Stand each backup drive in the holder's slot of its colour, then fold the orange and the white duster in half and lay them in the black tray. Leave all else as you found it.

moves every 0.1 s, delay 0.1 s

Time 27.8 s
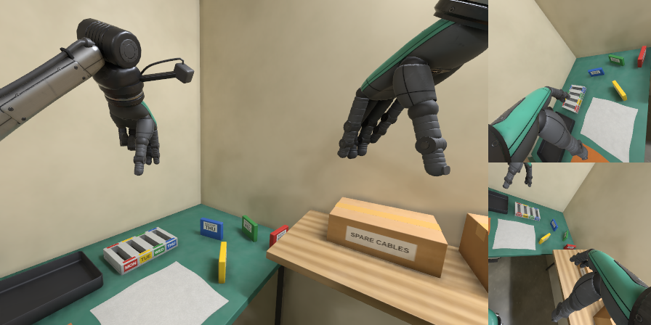C510 R544506310500600500478500598096t515488623i521606624m504606625r487607622l472604602e608499241 L450519355500600500522500402096t515512623i524395624m506394625r490460566l479461559e420526273 E487502

B522472499
B516480499
B509488499
hold
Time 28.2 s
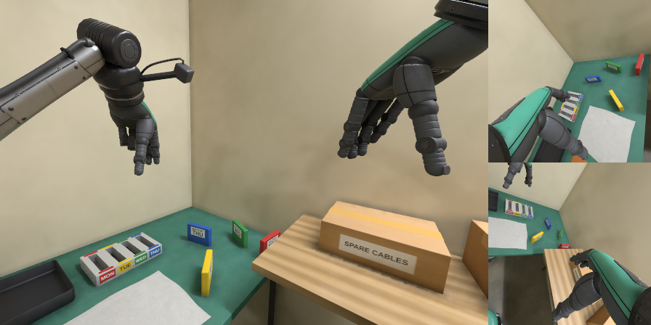C510 R544506310500600500478500598096t515488623i521606624m504606625r487607622l472604602e609499242 L450519355500600500522500402096t515512623i524395624m506394625r490460566l479461559e421526274 E487502

B503499500
B507499500
B512497500
B516495499
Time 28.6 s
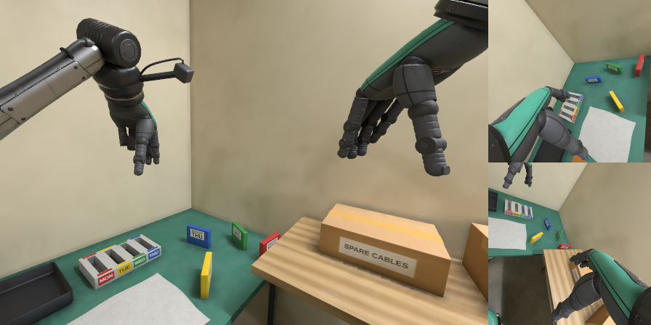C509 R544505310500600501478499597096t515488623i521606624m504606625r487607622l472604602e611499244 L450519355501600501522501403096t515512623i524395624m506394625r490460566l479461559e423527277 E487502

B520493499
B524492499
B527491499
B530491499
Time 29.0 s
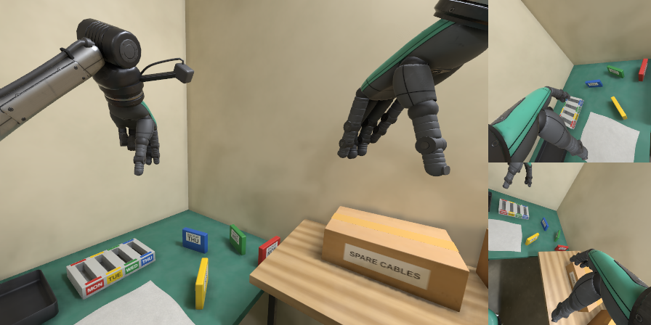C510 R544505310500600500478500598096t515488623i521606624m504606625r487607622l472604602e610499242 L450519355500600500522500402096t515512623i524395624m506394625r490460566l479461559e422527275 E487502

B533490499
B535489499
B537488499
B539488498
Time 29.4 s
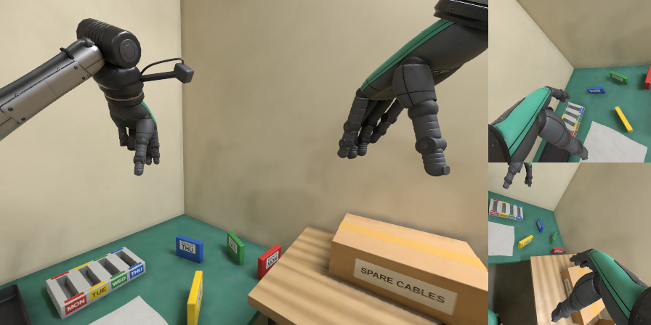C510 R544505310500600500478500598096t515488623i521606624m504606625r487607622l472604602e610499242 L450519355501600500522500403096t515512623i524395624m506394625r490460566l479461559e422526274 E487502

B541487498
B542487498
B542487499
B541487499
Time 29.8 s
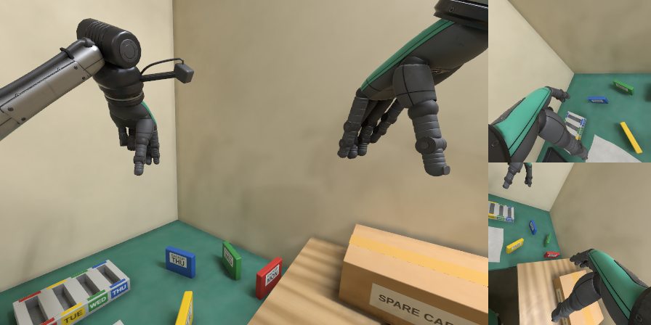C510 R544505310500600500478500598096t515488623i521606624m504606625r487607622l472604602e610499243 L450519355501600500522500403096t515512623i524395624m506394625r490460566l479461559e422526276 E487502

R500500499 B540487498
B539488498
B538489498
B536489499
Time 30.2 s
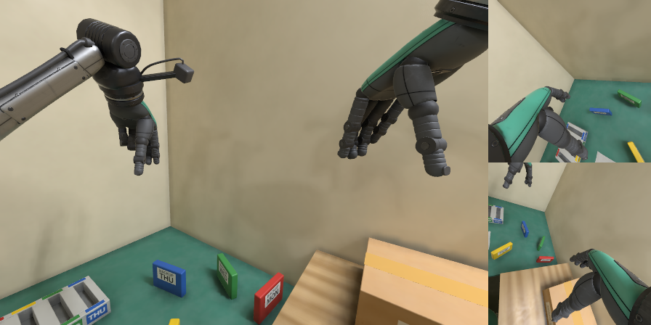C510 R544506310500600500478500598096t515488623i521606624m504606625r487607622l472604602e610499241 L450519355500600500522500402096t515512623i524395624m506394625r490460566l479461559e422526274 E487502

B534489499
B531490499
B528492499
B524493499
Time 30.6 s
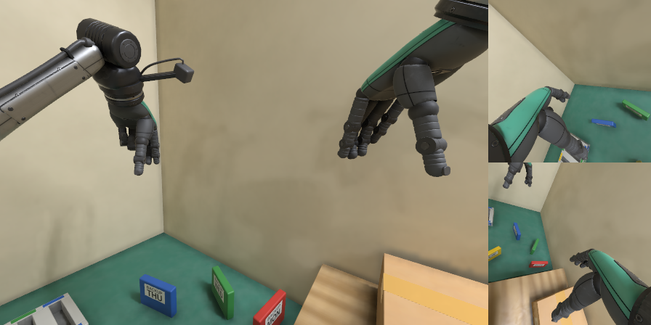C510 R544506310500600500478500598096t515488623i521606624m504606625r487607622l472604602e610499242 L450519355500600500522500402096t515512623i524395624m506394625r490460566l479461559e422526274 E487502

B520494499
B516495499
B513496500
B508497500
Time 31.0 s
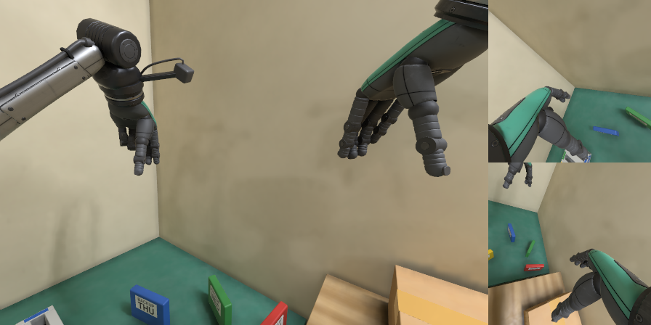C510 R544506310500600500478500598096t515488623i521606624m504606625r487607622l472604602e610499243 L450519355501600500522500402096t515512623i524395624m506394625r490460566l479461559e422526275 E487502

hold
hold
hold
hold
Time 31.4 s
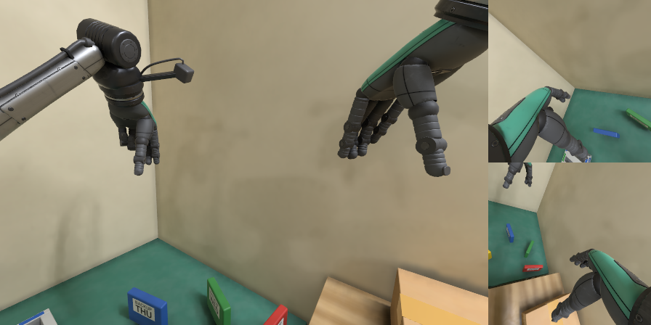C510 R544506310500600500478500598096t515488623i521606624m504606625r487607622l472604602e610499244 L450519355501600500522500402096t515512623i524395624m506394625r490460566l479461559e422526276 E487502

hold
hold
hold
hold
